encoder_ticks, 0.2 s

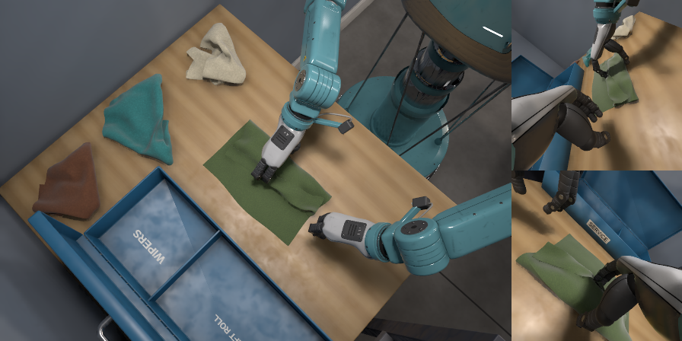R joints 40 9 -41 75 7 -70 39, 573 -98 875, -2 0 -100, 100 0 -2, 71, tips 15 4 125, 21 89 125, 4 89 125. L joints 70 12 -71 38 94 -54 -53, 613 93 918, -1 1 -100, -42 91 1, 30, tips 15 -25 124, 21 -69 126, 4 -70 125. Torso joints 387. Base. Camera 821 64 1773, -21 -20 -96, -70 72 1
2501,2146,1585,2906,2125,1256,2486,71,15,4,125,21,89,125,4,89,125,2849,2190,1237,2481,3120,1429,1447,30,15,-25,124,21,-69,126,4,-70,125,387,0,0,2048

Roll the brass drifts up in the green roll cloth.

2503,2144,1585,2897,2125,1261,2485,70,15,4,125,21,89,125,3,89,125,2849,2190,1237,2481,3120,1429,1447,30,15,-25,124,21,-70,126,4,-69,125,387,0,0,2048
